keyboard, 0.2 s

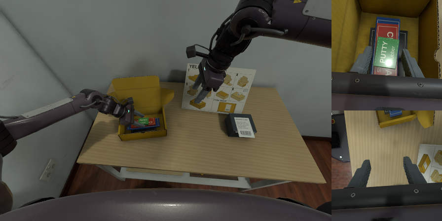R 116 378 347, -26 97 0, 1 0 100, 59. L -129 639 386, 64 76 8, 13 0 -99, 54. Base. Head 0 54. Camera 699, 0 82 58, 100 0 0

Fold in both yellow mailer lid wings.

L> a1 r37
